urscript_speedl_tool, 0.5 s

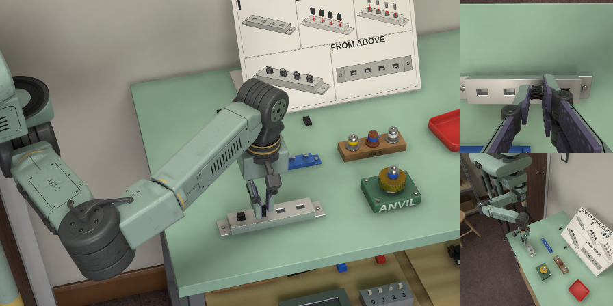R 28 1056 1016, 0 100 0, -97 0 -23, 14. Base. Camera 1121, -2 67 74, 100 3 0

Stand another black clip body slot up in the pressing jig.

speedl(in_tool([-0.015, 0.000, 0.017, 0.00, 0.00, 0.00]), a=5)
rq_move(232)
set_base([0.000, 0.000, 0.000])
